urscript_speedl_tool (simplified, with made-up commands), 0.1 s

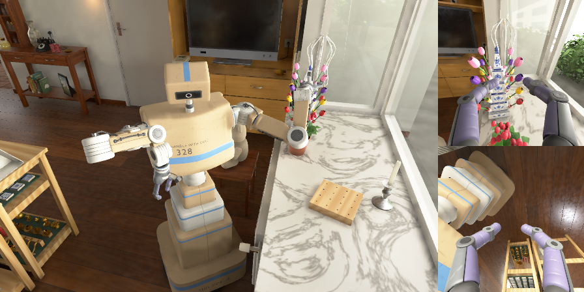R -260 873 932, -11 99 11, -49 5 -87, 36, tips 0 -27 146, 0 26 147. L 509 650 1557, 45 14 88, 89 -10 -44, 42, tips 0 30 146, 0 -29 147. Base. Camera 1110, -1 56 83, 100 2 0

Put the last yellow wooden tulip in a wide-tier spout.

halt
